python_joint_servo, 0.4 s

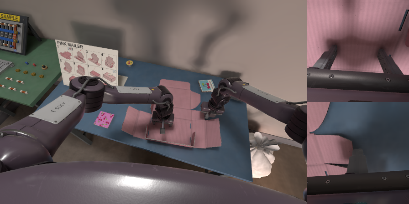R joints 62 34 -93 59 -62 -11 116, 527 -265 806, 0 -1 -100, -5 -100 1, 0. L joints 64 6 -106 66 -60 -20 146, 451 -5 795, 7 0 -100, 4 100 0, 84. Torso joints 846. Base. Head 7 57. Camera 123 5 1543, 53 7 -84, 12 -99 0
right.servo_j([1.089, 0.595, -1.625, 1.036, -1.085, -0.184, 2.027])
right.gripper.move(0.000)
left.servo_j([1.112, 0.105, -1.844, 1.145, -1.047, -0.345, 2.548])
left.gripper.move(0.084)
torso.move(0.846)
base.move(0.000, 0.000, 0.000)
head.move(0.122, 1.000)

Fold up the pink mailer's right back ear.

right.servo_j([1.134, 0.616, -1.585, 1.137, -1.173, -0.209, 2.098])
left.servo_j([1.097, 0.103, -1.857, 1.124, -1.023, -0.344, 2.533])
torso.move(0.845)
head.move(0.124, 1.000)
